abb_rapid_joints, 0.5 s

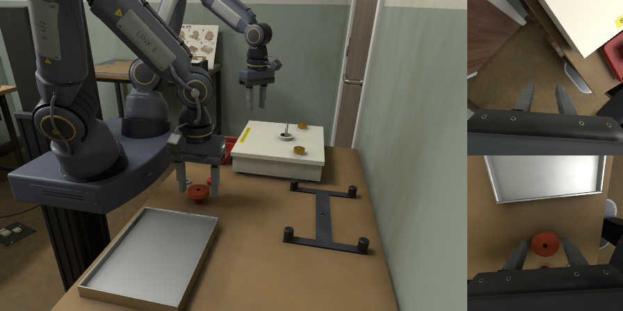R joints -14 19 -13 123 -24 42 111, 363 -212 886, 0 0 -100, -100 1 0, 62. L joints 10 16 11 109 -27 58 -30, 411 258 943, 0 0 -100, -71 -70 0, 38. Torso joints 481. Base. Camera 572 -795 1254, -20 88 -43, 97 22 1
T_ROB_R: MoveAbsJ [-14.0,19.1,-12.7,122.7,-24.1,42.1,111.1], vmax, fine, tool0;
T_ROB_R: g_MoveTo 62.3;
T_ROB_L: MoveAbsJ [10.4,16.3,10.9,109.0,-27.4,58.0,-30.2], vmax, fine, tool0;
T_ROB_L: g_MoveTo 37.7;
Set_torso [481.4];
Set_base [0.0,0.0,0.0];

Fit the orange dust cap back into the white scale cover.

T_ROB_R: MoveAbsJ [-14.0,19.2,-12.7,122.6,-24.1,42.3,111.0], vmax, fine, tool0;
T_ROB_R: g_MoveTo 35.3;
Set_base [0.1,0.1,0.0];
